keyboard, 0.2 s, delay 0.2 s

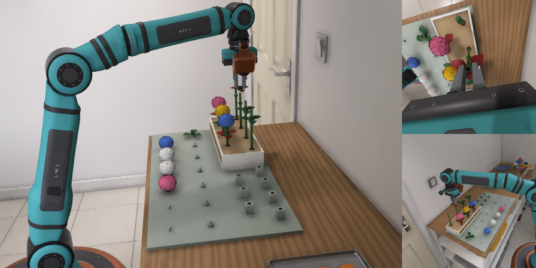R 109 373 1302, 0 100 0, 100 0 10, 15. Camera 595, -3 39 92, 100 7 0

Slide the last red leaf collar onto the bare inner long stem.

> d1 f13 w1 x5
